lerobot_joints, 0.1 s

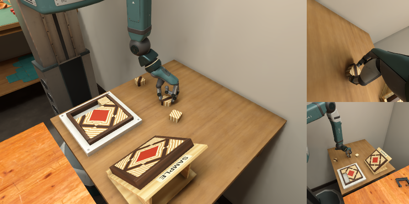R joints -15 69 112 -40 -18, 518 123 25, 9 -16 -98, 88 48 0, 20, tips 15 22 125, 15 70 125, 7 44 66. Torso joints 899. Base. Camera 913 -381 575, -51 54 -67, 73 68 0
{"j1.pos": -14.5, "j2.pos": 69.2, "j3.pos": 112.3, "j4.pos": -39.9, "j5.pos": -17.5, "grip.pos": 21, "thumb_x.pos": 15.3, "thumb_y.pos": 21.7, "thumb_z.pos": 124.6, "index_x.pos": 15.3, "index_y.pos": 70.2, "index_z.pos": 125.4, "middle_x.pos": 6.7, "middle_y.pos": 43.6, "middle_z.pos": 66.1, "t1.pos": 899.0, "forward.pos": 0.0, "left.pos": 0.0, "turn_left.pos": 0.0}

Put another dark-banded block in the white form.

{"j1.pos": -15.1, "j2.pos": 69.3, "j3.pos": 112.9, "j4.pos": -41.7, "j5.pos": -24.5, "grip.pos": 6, "thumb_x.pos": 15.2, "thumb_y.pos": 29.6, "thumb_z.pos": 123.5, "index_x.pos": 15.9, "index_y.pos": 62.7, "index_z.pos": 124.6, "middle_x.pos": 6.7, "middle_y.pos": 44.6, "middle_z.pos": 64.1, "t1.pos": 899.0, "forward.pos": 0.0, "left.pos": 0.0, "turn_left.pos": 0.0}
